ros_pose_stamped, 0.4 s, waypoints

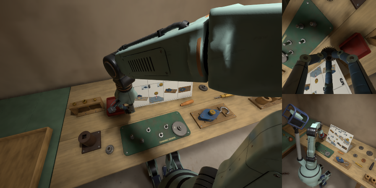R 328 210 133, 0 0 -100, 93 35 0, 18, tips 0 -15 146, 15 8 146, -17 9 147. Base. Camera 67 197 557, 62 -12 -78, -19 -98 0
pose: {position: {x: 0.3280, y: 0.2102, z: 0.1334}, orientation: {x: -0.568, y: -0.823, z: 0.001, w: 0.001}}
gripper: {position: 0.0181}
thumb: {thumb_x: 0.0000, thumb_y: -0.0150, thumb_z: 0.1457}
index: {index_x: 0.0146, index_y: 0.0084, index_z: 0.1462}
middle: {middle_x: -0.0171, middle_y: 0.0090, middle_z: 0.1468}
base: {forward: 0.0000, left: 0.0000, turn_left: 0.000}

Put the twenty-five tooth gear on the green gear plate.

pose: {position: {x: 0.3278, y: 0.2097, z: 0.1341}, orientation: {x: -0.568, y: -0.823, z: 0.000, w: 0.001}}
gripper: {position: 0.0036}
thumb: {thumb_x: 0.0000, thumb_y: 0.0030, thumb_z: 0.1358}
index: {index_x: -0.0134, index_y: -0.0037, index_z: 0.1282}
middle: {middle_x: 0.0120, middle_y: -0.0070, middle_z: 0.1267}
base: {forward: -0.0007, left: -0.0692, turn_left: 0.103}
